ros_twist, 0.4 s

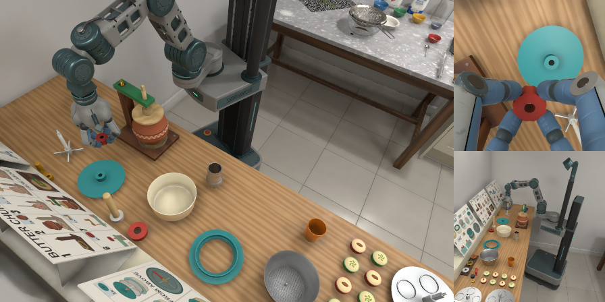R 588 194 204, 0 0 -100, 62 -79 0, 31, tips 0 -25 156, 25 0 157, 0 25 157, -25 0 157. Base. Camera 676 874 921, -42 -46 -79, -79 60 7

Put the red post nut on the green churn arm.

twist: {linear: {x: -0.110, y: -0.120, z: 0.102}, angular: {x: 0.00, y: 0.01, z: 1.27}}
gripper: {position: 0.016}
thumb: {thumb_x: 0.000, thumb_y: 0.000, thumb_z: 0.000}
index: {index_x: 0.000, index_y: 0.000, index_z: 0.000}
middle: {middle_x: 0.000, middle_y: 0.000, middle_z: 0.000}
ring: {ring_x: 0.000, ring_y: 0.000, ring_z: 0.000}
cmd_vel: {linear: {x: 0.000, y: 0.000}, angular: {z: 0.000}}
